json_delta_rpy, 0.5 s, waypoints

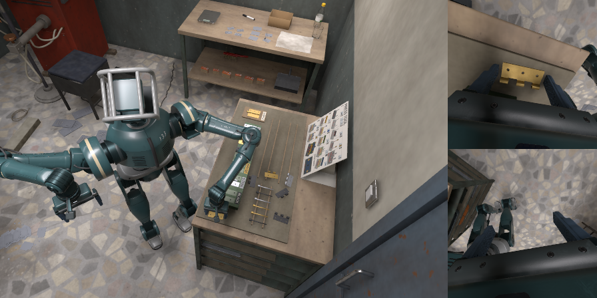R 257 -328 350, 0 0 -100, 0 -100 0, 110. L 412 157 24, 0 1 -100, -72 -70 -1, 85. Base. Camera 881 -191 1317, -48 37 -79, 56 83 5

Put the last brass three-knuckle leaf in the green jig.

{"left": {"grip": 0.55}, "base": {"forward": 0.0, "left": 0.1, "turn_left": 0.0}}
